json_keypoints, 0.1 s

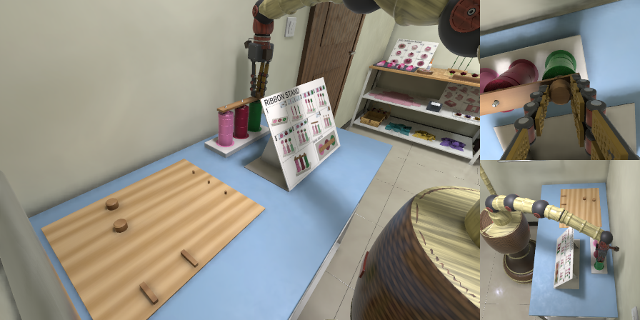R 754 -421 978, 0 1 -100, -29 -96 -1, 28. Base. Camera 288 416 1262, 44 -70 -55, -83 -56 5
{"arm": {"points": [753.9, -422.3, 1097.7, 760.5, -398.4, 977.9, 746.7, -443.9, 977.6]}, "base": [0.0, 0.0, 0.000]}

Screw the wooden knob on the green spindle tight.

{"arm": {"points": [752.9, -421.2, 1097.6, 762.1, -390.1, 977.6, 742.8, -451.9, 977.6]}, "base": [-0.1, -0.1, 0.000]}
